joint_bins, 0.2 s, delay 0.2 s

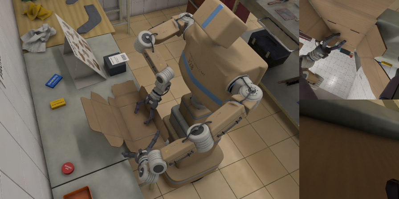R joints 96 -9 -116 103 -69 -39 100, 411 -6 17, 59 15 -79, -24 97 0, 70, tips 0 -43 145, 0 43 145. L joints 85 19 -120 28 -39 86 -32, 488 166 86, -22 -86 -46, 91 0 -42, 126, tips 0 102 126, 0 -102 128. Torso joints 481. Base. Camera 728 680 1189, -28 -53 -80, -91 42 5

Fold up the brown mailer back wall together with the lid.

128 128 128 128 128 128 128 139 128 128 128 128 128 128 124 125 142 132 121 118 127 255 128 128 128 128 128 128 128 128 128 128
